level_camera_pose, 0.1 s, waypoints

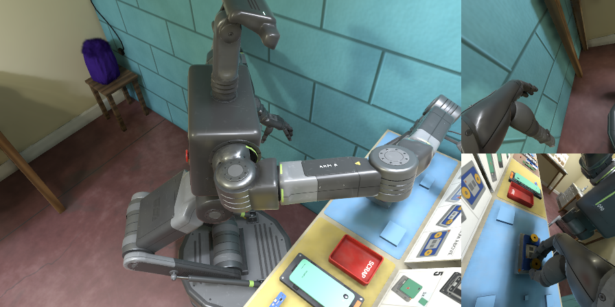R 408 840 612, 0 100 0, -92 0 -39, 20, tips 15 26 125, 24 61 126, 6 61 126, -10 40 66, -21 39 60. L 103 1078 1009, 0 100 0, -100 0 -9, 96, tips 15 12 123, 21 -106 124, 4 -106 125, -13 -107 122, -28 -104 102. Base. Camera 1688, -7 75 66, 100 9 0
R602710403500600500408500461020t500500500i500500500m500500500r500500500l500500500 L526769502500600500400500491096t500500500i500500500m500500500r500500500l500500500 B500500500

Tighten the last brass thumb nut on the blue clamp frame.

R602710403500600500407500462002t502521494i498488496m499491495r500500497l500500498 B500500499
